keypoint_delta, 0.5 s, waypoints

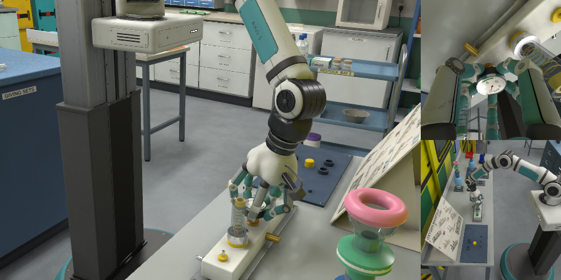R 110 439 732, -22 96 16, -79 -27 55, 45, tips 0 -32 146, 29 -11 146, 20 23 146, -14 25 146, -28 -6 146. Base. Camera 515, 2 38 93, 100 -4 0

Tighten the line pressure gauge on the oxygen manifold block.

R500500498501500499496497506t500499500i501499500m500501500r499501500l499500500 B500500500
